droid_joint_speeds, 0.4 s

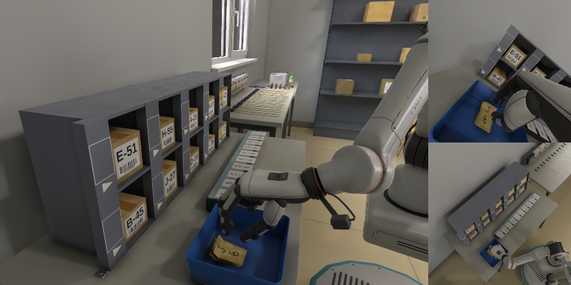R joints -67 16 119 106 -53 -42, 449 481 83, 37 7 -93, 91 18 38, 19, tips 21 46 177, 33 87 178, 9 87 177, -14 57 94, -31 56 85. Torso joints 378. Base. Camera 248 925 485, 48 -80 -36, -85 -52 1

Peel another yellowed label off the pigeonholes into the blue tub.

[0.15, -0.19, 0.04, 0.00, 0.08, -0.22, 0.93, 0.000, 0.013, 0.000, 0.000, -0.012, 0.000, 0.000, -0.013, 0.001, 0.000, 0.000, 0.000, 0.000, 0.000, 0.000, 0.000, 0.000, 0.000, 0.000]
